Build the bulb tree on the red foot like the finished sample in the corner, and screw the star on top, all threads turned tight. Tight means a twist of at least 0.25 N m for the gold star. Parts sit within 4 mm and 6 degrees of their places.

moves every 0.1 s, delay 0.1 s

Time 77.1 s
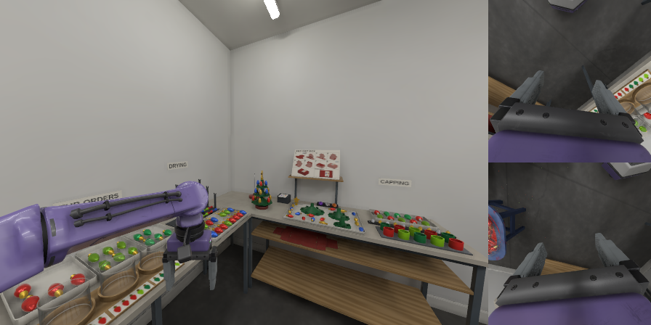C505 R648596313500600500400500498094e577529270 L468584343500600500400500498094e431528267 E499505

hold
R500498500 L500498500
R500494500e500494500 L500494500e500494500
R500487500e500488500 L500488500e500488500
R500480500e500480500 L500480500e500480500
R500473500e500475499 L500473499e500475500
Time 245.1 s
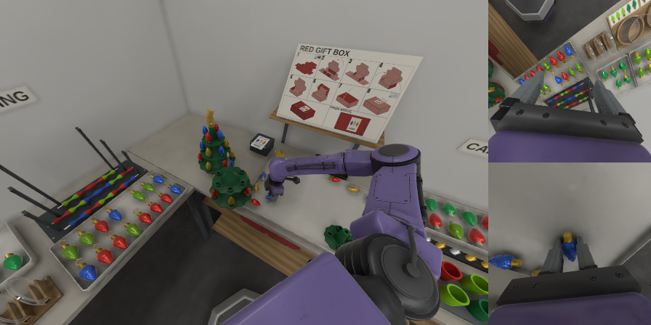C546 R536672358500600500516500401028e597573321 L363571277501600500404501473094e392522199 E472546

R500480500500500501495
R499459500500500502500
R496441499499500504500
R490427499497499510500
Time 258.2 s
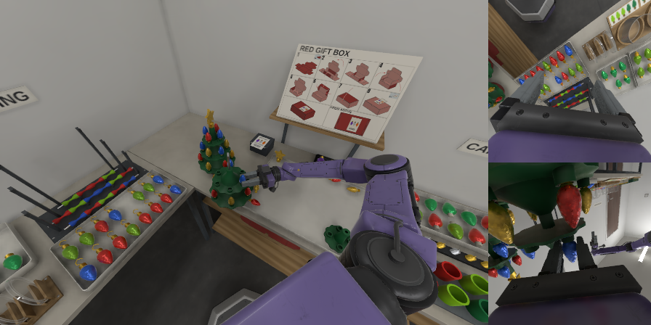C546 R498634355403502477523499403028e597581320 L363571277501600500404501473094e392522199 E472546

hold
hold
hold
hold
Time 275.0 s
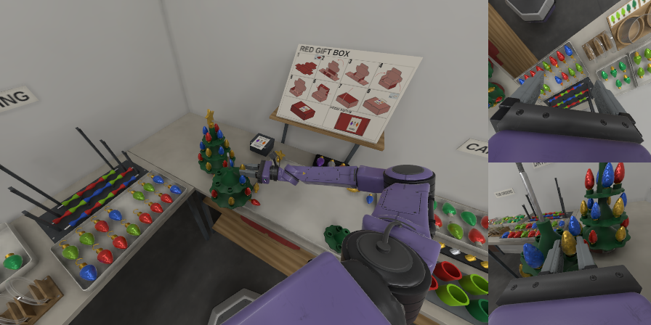C546 R498634372405514527527500596028e606582312 L363571277501600500404501473094e392522199 E472546

hold
R501501500500500499512
hold
hold
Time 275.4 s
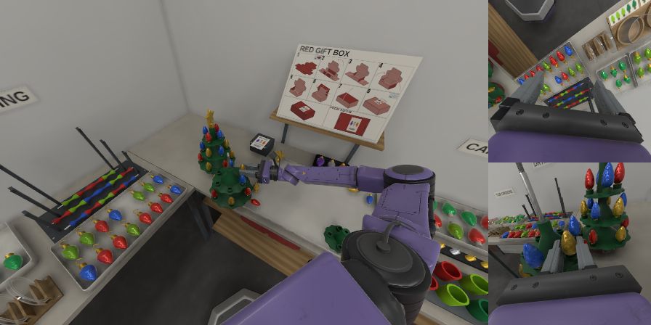C546 R498634372405514527527500596040e606582312 L363571277501600500404501473094e392522199 E472546

R500500500
hold
R502494499
R506486498
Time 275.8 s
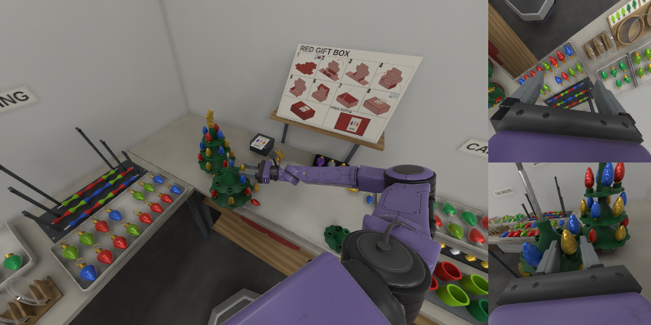C546 R498634372405515527527500596040e606582312 L363571277501600500404501473094e392522199 E472546

R516471496501499499500
R527455493503498498500
R539445489508495495500
R548443485514491491500
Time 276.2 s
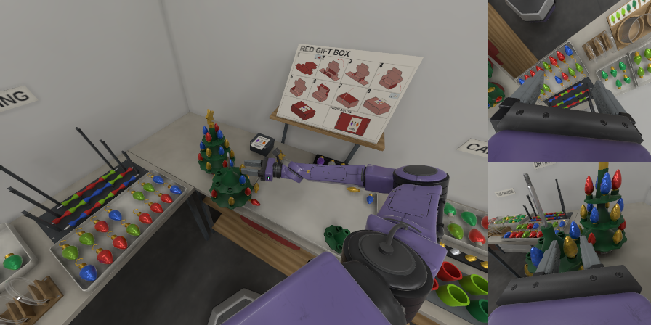C546 R502627371405515526527499596040e610579308 L363571277501600500404501473094e392522199 E472546

R554451483520486487500e527477454 Le500500501
R557461482523482484500
R558471483525478482500
R557478484526476481500
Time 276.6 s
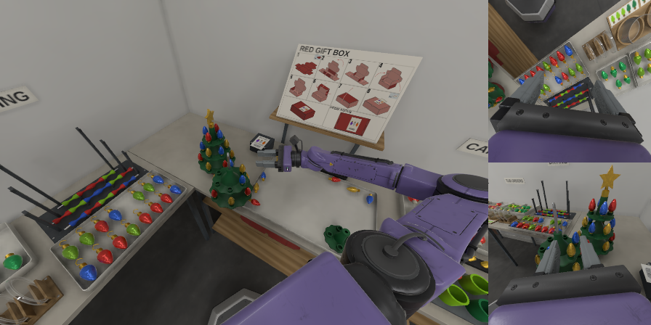C546 R519610366404523517512476596040e620570291 L363571277501600500404501473094e392522199 E472546

R556483484527474481500
R555487485527473481500
R554490485526472482500
R553493486525470482500
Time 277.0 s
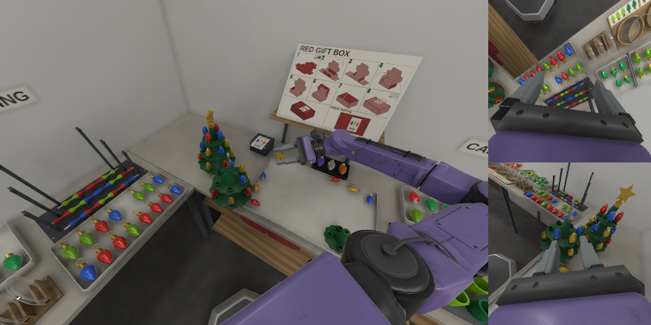C546 R533605361407537503484454587040e622568286 L363571277501600500404501473094e392522199 E472546

R552495487524469482500
R552497488523468482500
R551498488522467483500
R551499489521466483500
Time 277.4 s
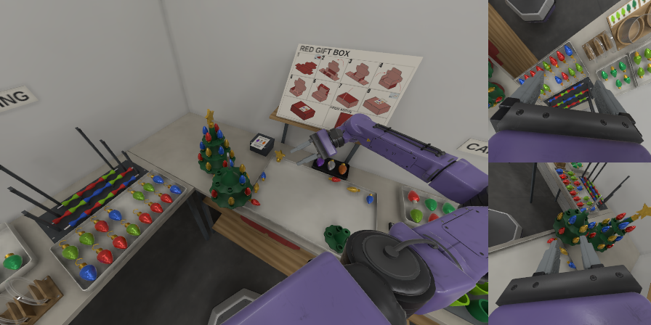C546 R549603357417555488451440563040e622567284 L363571277501600500404501473094e392522199 E472546

R550501489520465483500
R550503490519464483500
R550504491518463483500
R550505491516463483500
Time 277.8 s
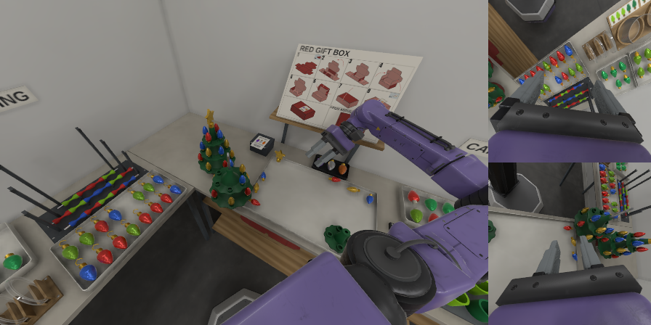C546 R565603354435572476424441528040e622567286 L363571277501600500404501473094e392522199 E472546

R551507492514462482500
R551508493512462482500
R551510494510461481500
R551512495509461481500
